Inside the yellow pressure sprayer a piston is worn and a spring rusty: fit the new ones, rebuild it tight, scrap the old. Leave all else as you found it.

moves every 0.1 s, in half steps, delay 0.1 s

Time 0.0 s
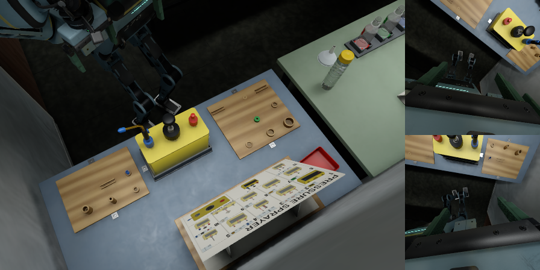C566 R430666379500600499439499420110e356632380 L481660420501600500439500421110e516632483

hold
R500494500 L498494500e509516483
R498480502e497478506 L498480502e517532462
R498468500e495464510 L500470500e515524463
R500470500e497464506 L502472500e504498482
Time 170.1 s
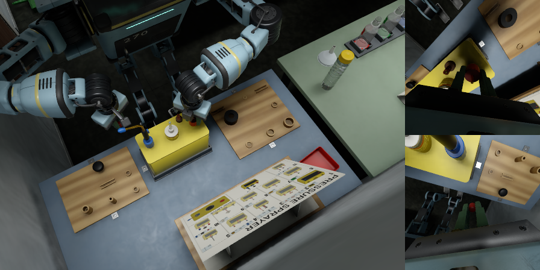C566 R433727355500600500450500414015e356667348 L494735364500600500584499446031e549677418

L500500500500506500500
hold
hold
L500500500500452500510e498492498
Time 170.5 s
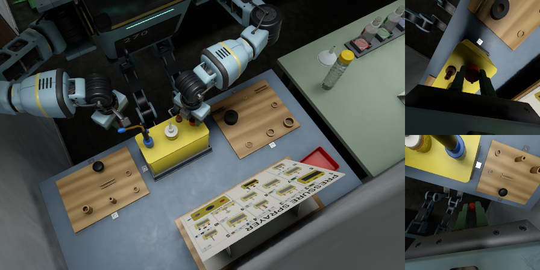C566 R433727355500600500450500414015e356667348 L494735364500600500580499441031e549677418

L500500500500406500500
L500500500500386500500e498488500
L500498500500384500500
L500500500500386500500
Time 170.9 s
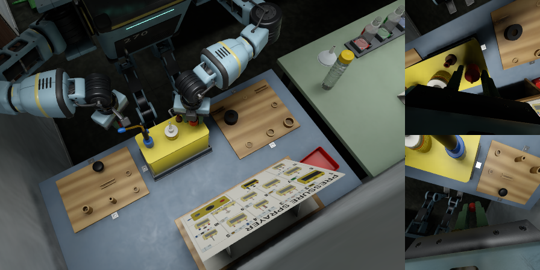C566 R433727355500600500450500414015e356667348 L494734364500600499599500513041e549675418

L500502500502384500500e498496498
L500500500500384500500
L500500500500384498500e498488500
L500500500500386498500
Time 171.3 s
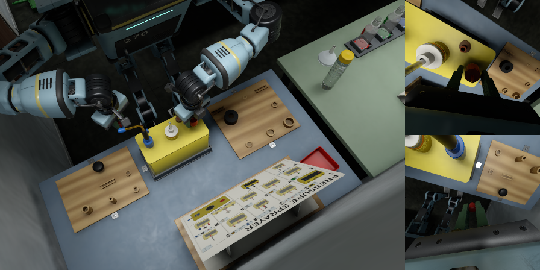C566 R433727355500600500450500414015e356667348 L494735364500600500555500583041e549674418

L500498500500386500500
L500500500500384500500e498490500
L500500500500384500500
L500500500500384500500e498484502
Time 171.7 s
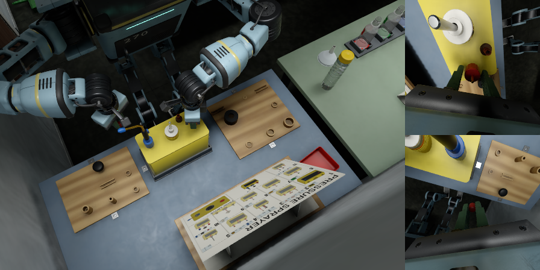C566 R433727355500600500450500414015e356667348 L494735364501600500474500597041e549672418

L500500500500380500500
L500500500500378500500
L500502500500380500500e498490500
L500498500500378500500
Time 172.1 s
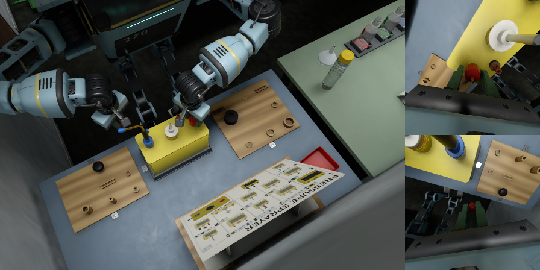C566 R433727355500600500450500414015e356667348 L494735364500600500409500540041e548669418

L500498500500380500500e496484500
L500500500500380500500
L500500500500380500500e496484498
L500500500500378500500
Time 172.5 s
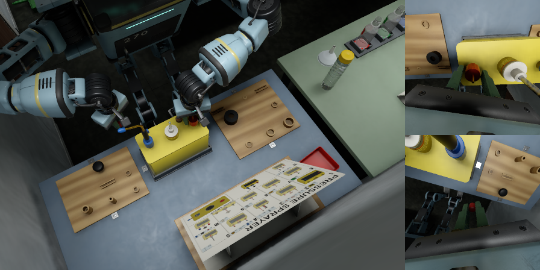C566 R433727355500600500450500414015e356667348 L494735364500600500411500454041e547666418

L500498500500378500500e494482500
L500500500500402500484
L500500500500448500500
L500502500500484500500
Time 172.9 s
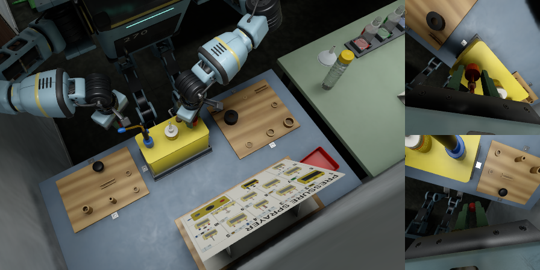C566 R433727355500600500450500414015e356666348 L494735364500600500459500409031e546664418

hold
L500500500500524500500
L500500500500570500500e502508500
L500502500500606500490
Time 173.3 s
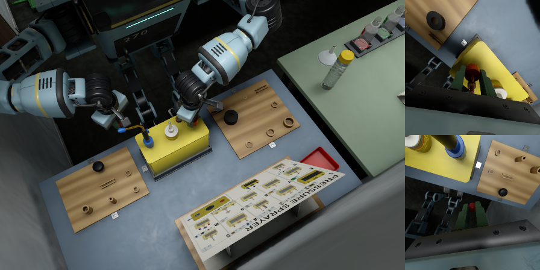C566 R433727355500600500450500414015e356667348 L494735364500600500440500420031e547664418

L500502500500620500500e506516500
L500502500500622500500
L500502500500622500500e504514500
L500502500500622500500
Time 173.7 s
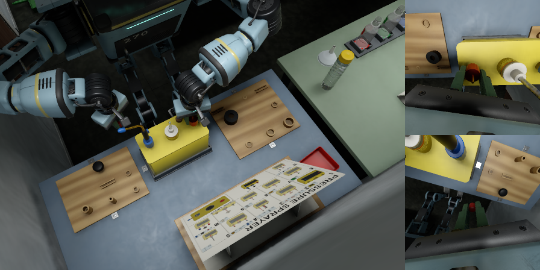C566 R433727355500600500450500414015e356667348 L494735364500600500400500496031e548668418

L500502502500622500500e504514500
L500502502500622500500
L500502500502622500500e502510500
L500502500502620500500
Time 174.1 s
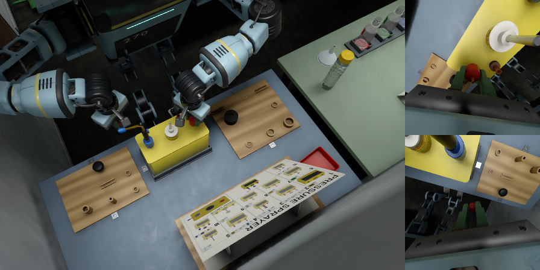C566 R433727355500600500450500414015e356667348 L494735364501600500435501576031e548671418

L500502500500618500500e502510500
L500502500500618500500
L500502500502614500500e502510500
L500502500502616500500
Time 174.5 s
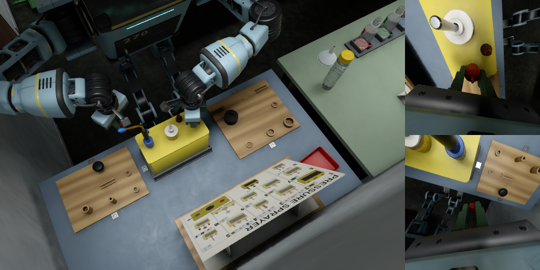C566 R433727355500600500450500414015e356667348 L494735364501600499515500599031e549673418

L500502500502616500500e500504500
L500502500502616500500
L500502500502616500500
L500502500502616500500e500506500
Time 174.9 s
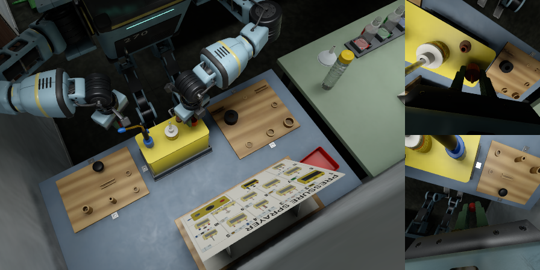C566 R433727355500600500450500414015e356667348 L494735364500600499584500553031e549675418

L500502500502616500500
L500502500502616500500
L500502502500616500500e500508498
L500502500500612500500
